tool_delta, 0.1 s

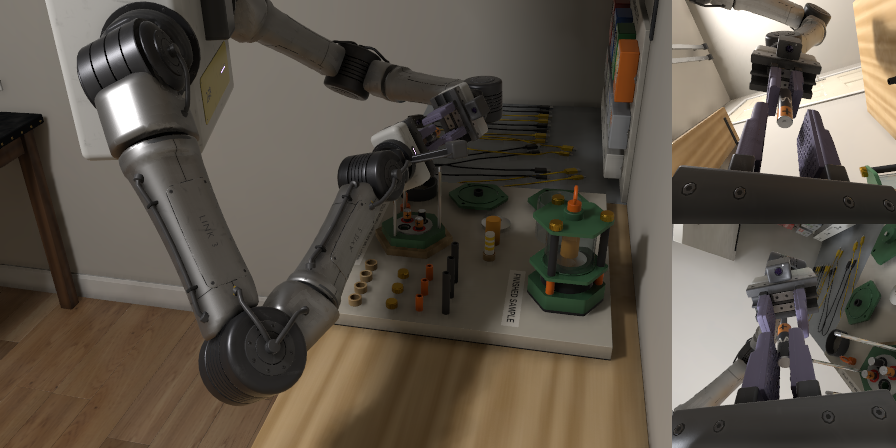R 117 465 1105, 54 4 84, 40 87 -30, 13. L 145 469 1159, -55 -4 -84, 40 87 -30, 30. Base. Camera 728, -3 48 88, 100 6 0

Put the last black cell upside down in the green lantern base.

R496498499493491495487 L506499464495505502500 B500500500
